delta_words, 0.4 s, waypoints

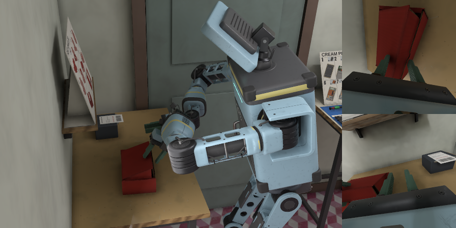R -103 958 1539, -98 13 -16, -16 1 99, 30. L -77 984 1352, -54 84 -8, 83 55 10, 49. Base. Camera 1089, 0 50 87, 100 0 0

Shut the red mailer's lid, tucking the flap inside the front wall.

R down 1 tipaway 0 L right 4 down 6 away 1 tipaway 3 tipright 22 open 8 B500500500
